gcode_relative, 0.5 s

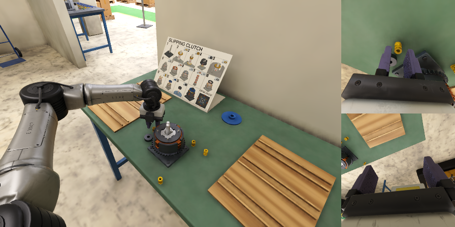R 534 1 392, 0 0 -100, 0 -100 0, 94. L 412 565 47, 0 0 -100, 74 -67 0, 28. Base. Camera 203 72 569, 39 65 -65, 86 -52 0

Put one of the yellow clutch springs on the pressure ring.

T2 G91 G1 X0.0 Y0.6 Z-21.1 A0.0 B0.0 C-3.7 S27.7
